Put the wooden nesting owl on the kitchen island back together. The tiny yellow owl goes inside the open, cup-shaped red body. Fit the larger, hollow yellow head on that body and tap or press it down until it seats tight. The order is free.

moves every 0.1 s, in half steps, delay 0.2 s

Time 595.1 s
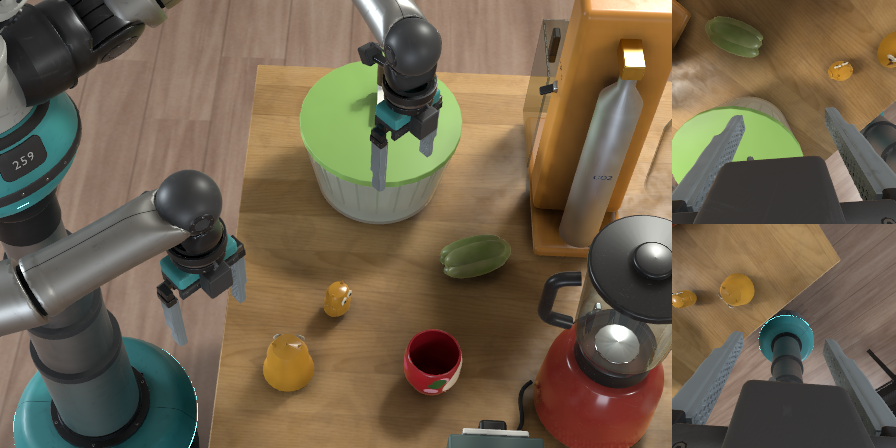C555 R465791414499600500426499433080e404744388 L527799479499600500426500433080e489729533

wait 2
L500500506
L501500514
L502502522500502500500
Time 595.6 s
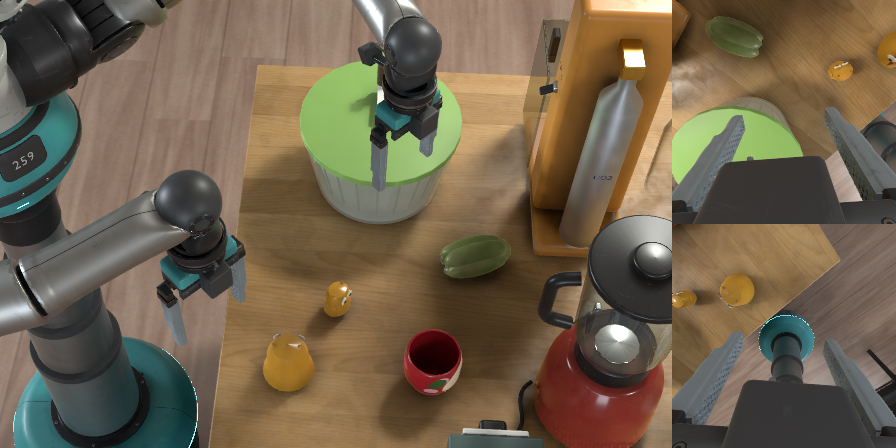C555 R465791414499600500426499433080e404744388 L527799479500600500426500433080e489729533

L502504528500504500500e494510521
L501506534e492508523
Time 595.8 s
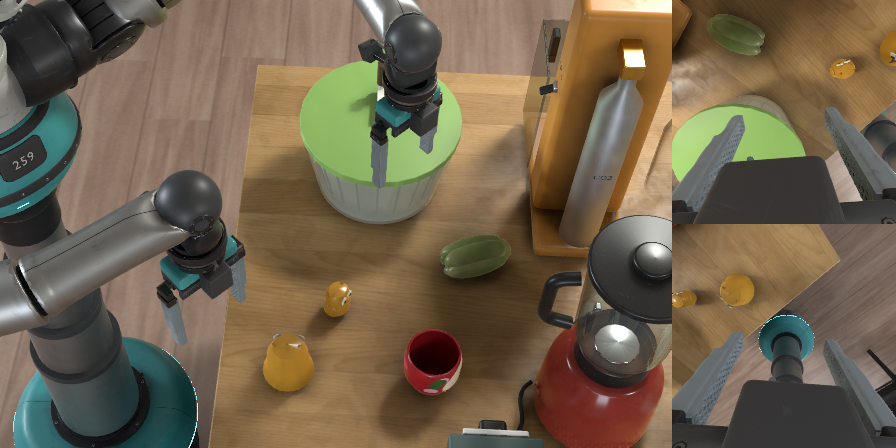C555 R465791414499600500426499433080e404744388 L527799480500600500426500433080e489730535

L497508536502504502500e490514527
L495512539500508504500e490524529
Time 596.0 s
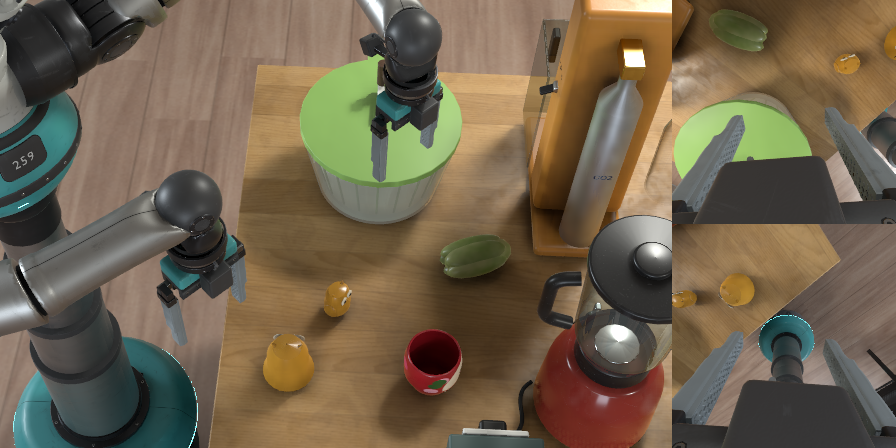C555 R465790414499600500426499433080e404744388 L527799484499600500425500434080e488731537

L493516537498510504500e489530533
L489520535498512504500e489538533
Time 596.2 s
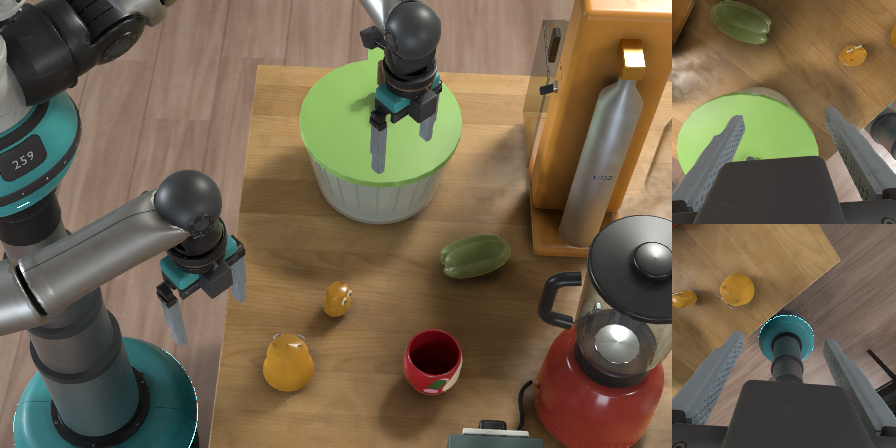C555 R465791414499600500426499433080e404744388 L527800488499600500424499435080e487733540

L482526528498514504500e490542529
L477532518498518506500e494544521
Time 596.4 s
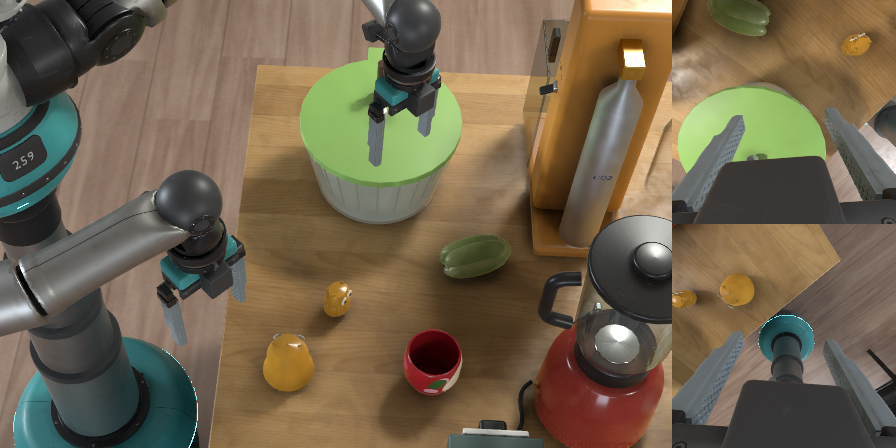C555 R465790414499600500426499433080e404744388 L526802492497600499421497439080e486736544

L476534506498522506500e497550514
Re502498500 L474536496497526508500e501556508
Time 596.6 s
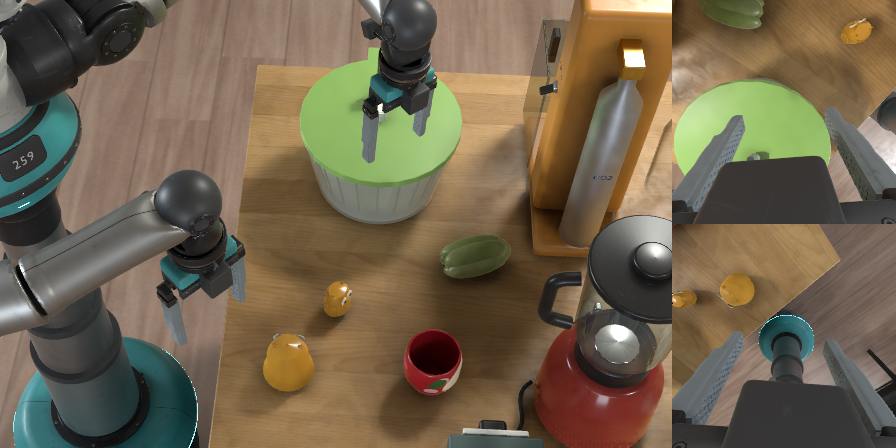C555 R465791414499600500426499433080e404744388 L524805494495600499418495443080e485741547

L472534482495530506500
L469532470495532506500e507558491
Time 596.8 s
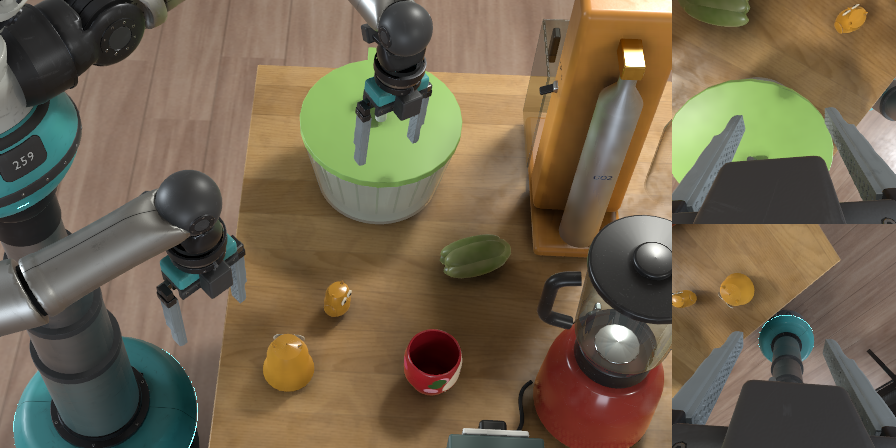C555 R465790414499600500426499433080e404744388 L521809495492600498413492451080e484746549

L471528460496534504500e512560479
L474522450496538500500e514552473
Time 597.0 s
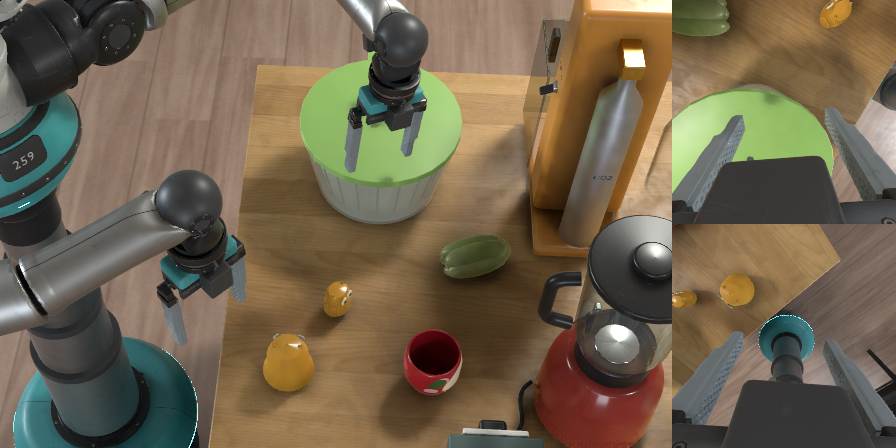C555 R465791414499600500426499433080e404744388 L518813492490599497408489462080e485752549

L473516444496540498500e517544464
L473508440496540498500e517538462
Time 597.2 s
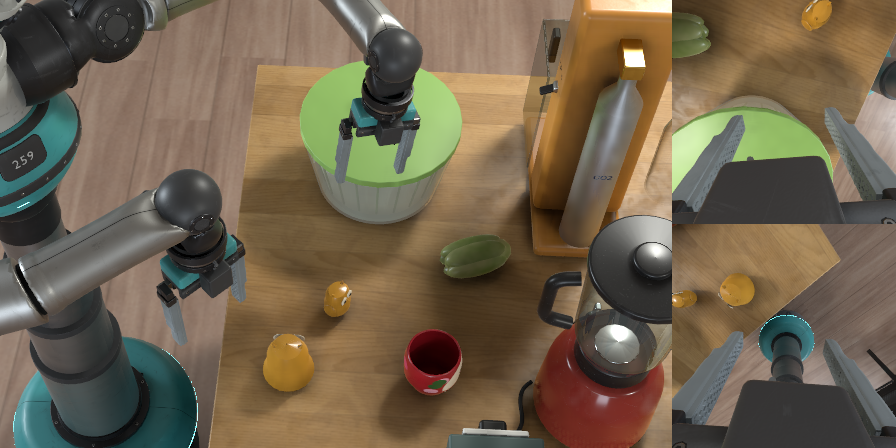C555 R465790414499600500426499433080e404743388 L515816488488599497404487475080e486758547

L477502440496540496500e519532456
L479498441498540494500e518524454
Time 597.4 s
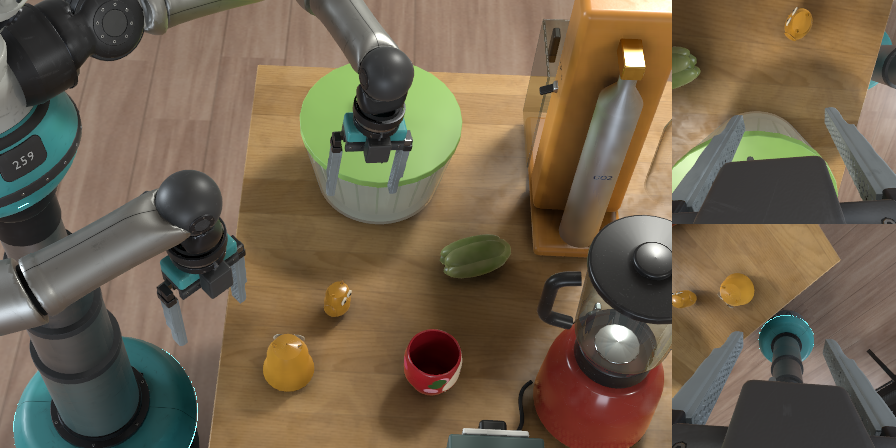C555 R465791414499600499426499433080e404744388 L512817481488599497401488490080e487763543

L481494443497538492500e518516452
L486488447499534492500e517510457
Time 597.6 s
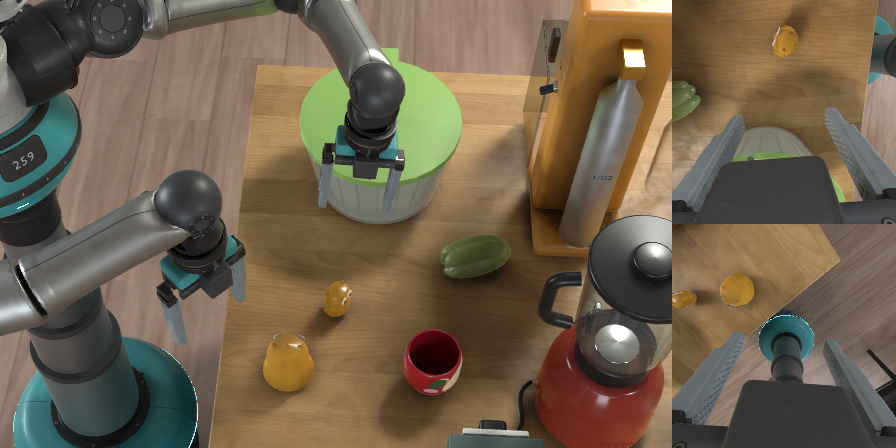C555 R465791414499600499426499433080e404744388 L510817475489599498401489505080e489767539

L486486453499532492500e515506459
L489486459499528490500e513500463
